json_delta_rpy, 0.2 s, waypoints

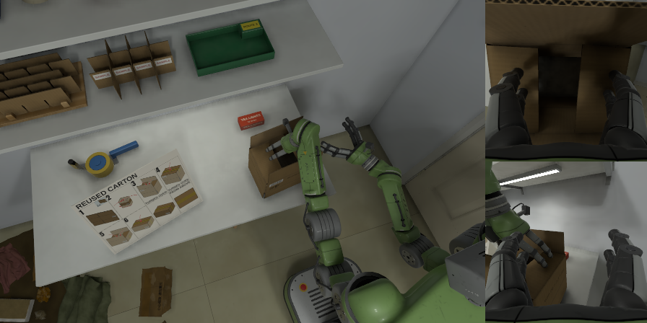R 613 -51 297, 91 41 4, 41 -91 -1, 126, tips 19 -74 146, 18 74 147, -18 74 147, -18 -74 146. L 666 117 205, 30 1 -95, 7 -100 1, 126, tips 19 74 146, 18 -74 147, -18 -75 146, -18 74 146. Base. Camera 187 501 1335, 39 -16 -91, -35 -93 1

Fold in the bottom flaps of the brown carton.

{"right": {"position": {"x": 22.3, "y": 1.5, "z": -7.8}, "rotation": {"roll": -0.5, "pitch": 0.1, "yaw": -0.1}, "thumb": {"thumb_x": 0.0, "thumb_y": -0.4, "thumb_z": -0.1}, "index": {"index_x": 0.0, "index_y": -0.1, "index_z": 0.0}, "middle": {"middle_x": 0.0, "middle_y": -0.1, "middle_z": 0.0}, "ring": {"ring_x": 0.0, "ring_y": -0.1, "ring_z": -0.1}}, "left": {"position": {"x": 0.8, "y": 1.5, "z": -4.7}, "rotation": {"roll": 0.5, "pitch": 0.2, "yaw": 0.0}, "thumb": {"thumb_x": -0.5, "thumb_y": 0.6, "thumb_z": 0.5}, "index": {"index_x": 0.0, "index_y": -0.1, "index_z": 0.0}, "middle": {"middle_x": 0.0, "middle_y": 0.3, "middle_z": 0.5}, "ring": {"ring_x": 0.0, "ring_y": -3.8, "ring_z": 1.4}}, "base": {"forward": 0.0, "left": -0.1, "turn_left": 0.0}}
